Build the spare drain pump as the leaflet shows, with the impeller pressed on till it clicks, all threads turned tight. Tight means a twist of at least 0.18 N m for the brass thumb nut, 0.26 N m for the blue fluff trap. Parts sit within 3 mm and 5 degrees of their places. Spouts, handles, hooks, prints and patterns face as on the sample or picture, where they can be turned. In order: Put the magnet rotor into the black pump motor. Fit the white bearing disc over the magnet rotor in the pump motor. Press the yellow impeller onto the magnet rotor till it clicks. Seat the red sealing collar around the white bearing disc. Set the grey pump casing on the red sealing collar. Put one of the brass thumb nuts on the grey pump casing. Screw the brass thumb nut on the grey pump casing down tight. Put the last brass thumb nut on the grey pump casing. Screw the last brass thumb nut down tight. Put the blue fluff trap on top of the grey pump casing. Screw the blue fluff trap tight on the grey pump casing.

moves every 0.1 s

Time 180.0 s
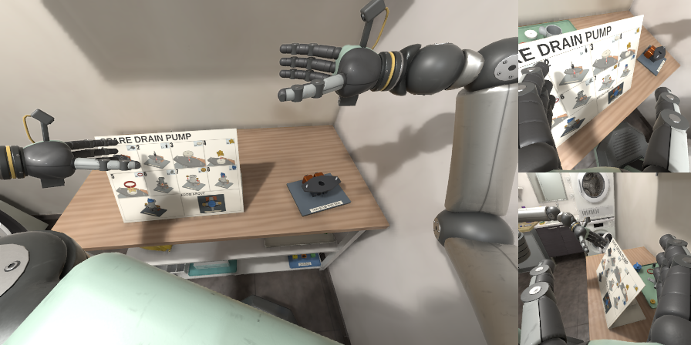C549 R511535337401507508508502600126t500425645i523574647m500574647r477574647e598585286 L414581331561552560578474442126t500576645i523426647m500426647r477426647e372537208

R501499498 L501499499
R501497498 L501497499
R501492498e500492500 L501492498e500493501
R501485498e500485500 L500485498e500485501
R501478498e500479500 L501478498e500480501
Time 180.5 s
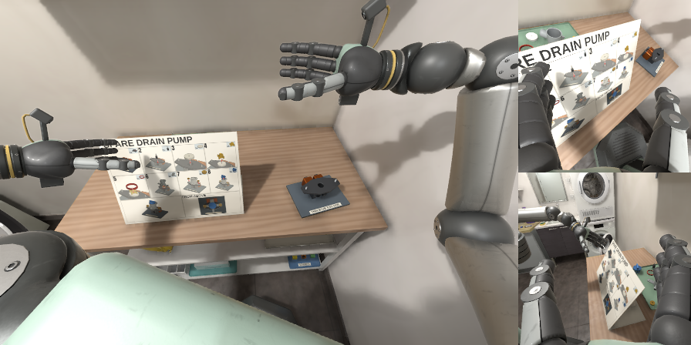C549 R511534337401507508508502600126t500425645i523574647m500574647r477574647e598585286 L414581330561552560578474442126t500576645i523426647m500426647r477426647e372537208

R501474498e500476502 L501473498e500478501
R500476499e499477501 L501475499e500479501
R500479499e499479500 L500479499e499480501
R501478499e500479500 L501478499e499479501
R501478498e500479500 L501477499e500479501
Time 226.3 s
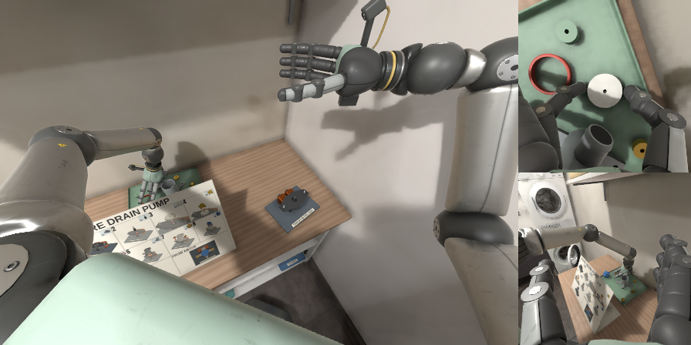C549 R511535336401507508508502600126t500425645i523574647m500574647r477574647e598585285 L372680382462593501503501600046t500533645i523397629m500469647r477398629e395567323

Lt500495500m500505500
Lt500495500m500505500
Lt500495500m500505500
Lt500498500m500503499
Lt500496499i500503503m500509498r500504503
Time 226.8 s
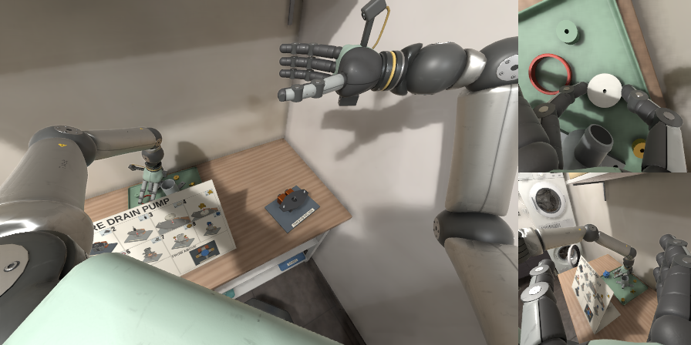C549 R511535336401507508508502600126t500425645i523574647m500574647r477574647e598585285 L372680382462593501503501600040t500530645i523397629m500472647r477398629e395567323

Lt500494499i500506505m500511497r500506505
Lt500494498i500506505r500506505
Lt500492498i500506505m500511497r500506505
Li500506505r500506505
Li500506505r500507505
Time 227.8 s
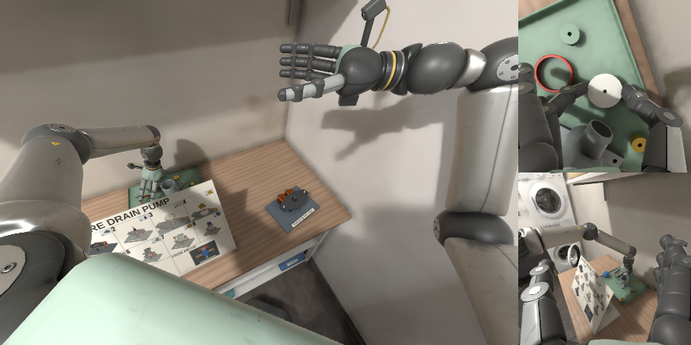C549 R511535336401507508508502600126t500425645i523574647m500574647r477574647e598585285 L373676382463593501503501600039t500529645i523413641m500473647r477417643e393566322

L502459498i500502501r500506503e491477497
L512455498500503500500i500503502
L530458499500508500500i500502501
L546468499500513501500
L557481500500517501500
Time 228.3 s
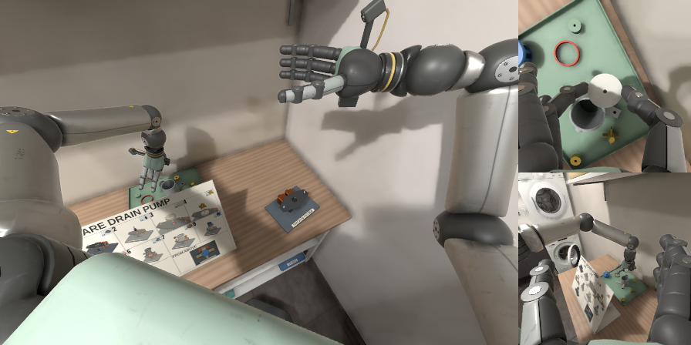C549 R511535336401507508508502600126t500425645i523574647m500574647r477574647e599586285 L387657382463593507518500598039t500529645i523415642m500473647r477422645e388555319

L562492499499518500500i500502501r500501500
L564495499499519500500
L563495497500519500500e521496515
L562496495500519500500e523495517
L562495494500519500500i500502501
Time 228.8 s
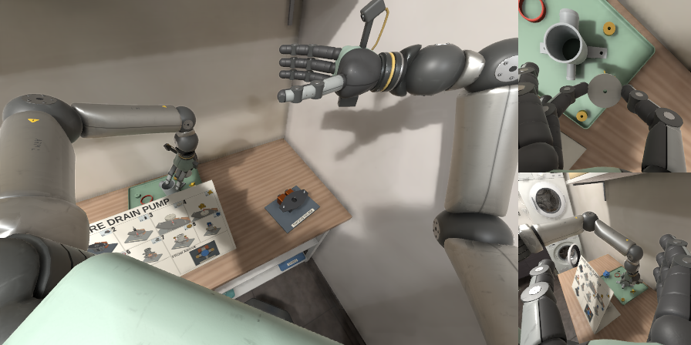C549 R511535336401507508508502600126t500425645i523574647m500574647r477574647e598586285 L421655382467593519551501586039t500529645i523416643m500473647r477423645e396552325

L563495493500519499500
L562496492500518499500
L562496491500518500500
L562496489500519500500
L561497488500519500500e535498514
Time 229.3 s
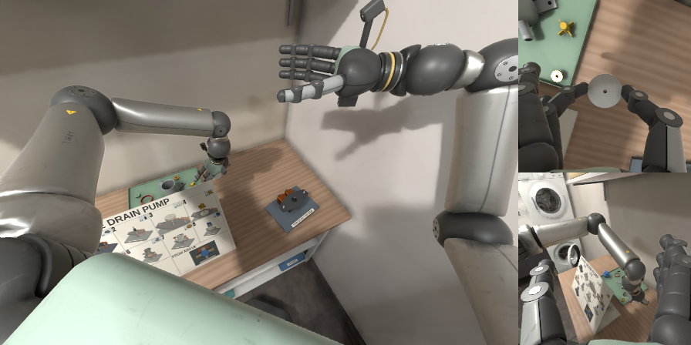C549 R511535336401507508508502600126t500425645i523574647m500574647r477574647e598585285 L451653378475593528575501566039t500529645i523418644m500473647r477423645e411552333

L562497487500519500500e538498513
L562497486500519499500e539497512
L560497484500519499500e538499510
L560496484500519500500
L560497483500519500500
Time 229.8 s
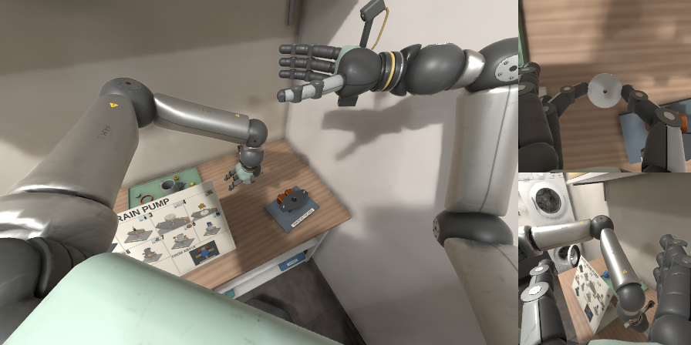C549 R511535336401507508508502600126t500425645i523574647m500574647r477574647e598585285 L485652372486593535594501535039t500529645i523418644m500473647r477423645e431550339

L559498482500519500500
L559498481500519499500
L559498479500519499500
L555499480500518500500
L552501481500516500500
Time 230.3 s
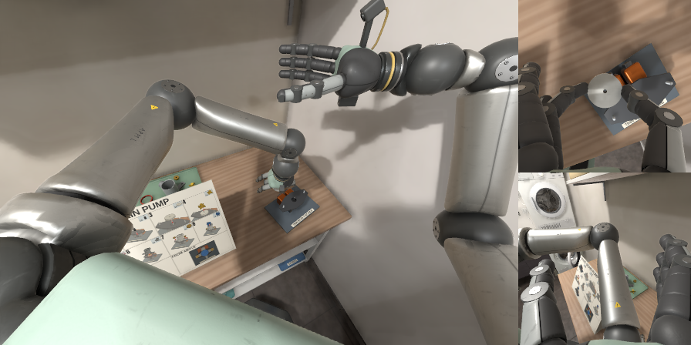C549 R511535336401507508508502600126t500425645i523574647m500574647r477574647e598585285 L517652362499593537600501500039t500529645i523418644m500473647r477423645e452551339

L543505483500514499500
L533509485500511499500
L523510489500508499500
L514507493500505500500
L508504495500503500500
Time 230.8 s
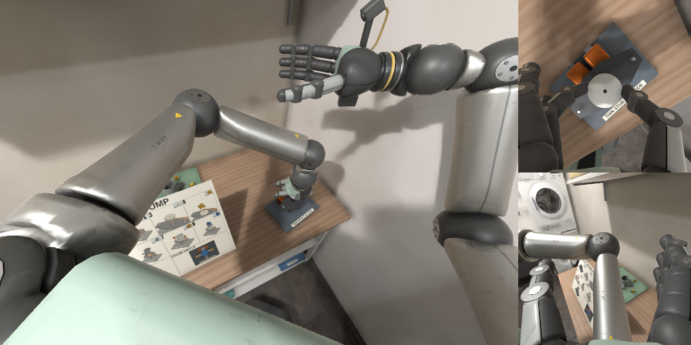C549 R511535336401507508508502600126t500425645i523574647m500574647r477574647e597585285 L534656355506593536598501481039t500529645i523418644m500473647r477423645e464555337

hold
hold
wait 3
L499500500
hold
hold
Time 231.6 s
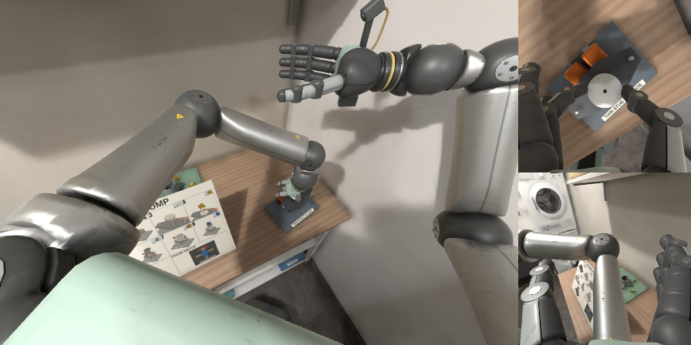C549 R511535336401507508508502600126t500425645i523574647m500574647r477574647e597585285 L534657355507593536598500480039t500529645i523418644m500473647r477423645e465555337

L499499499
hold
L499500499
L499504500
L498509500
L499512499
L499513499
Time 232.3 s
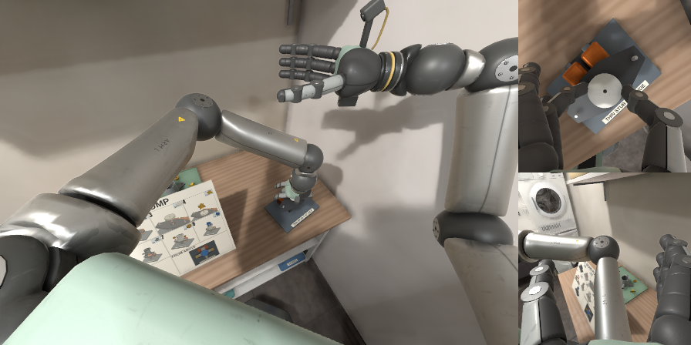C549 R511535336401507508508502600126t500425645i523574647m500574647r477574647e597585285 L534661356507593536598500480039t500529645i523418644m500473647r477423645e465558337

L499511500
L499508499
L499504499
hold
hold
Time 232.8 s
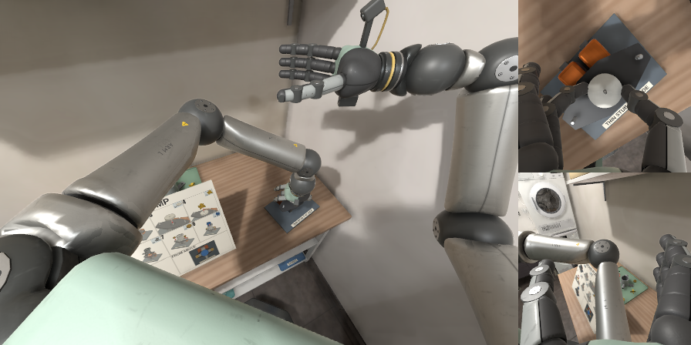C549 R511535336401507508508502600126t500425645i523574647m500574647r477574647e597585285 L534665356507593536598500480038t500529645i523418644m500473647r477423645e466560337

L499499499t500496499m500505499
Lt500499500m500500501
L500498500t500501500m500499500
L499497500t500501500
L499493499t500501500m500500499
L499489499t500502500m500499500
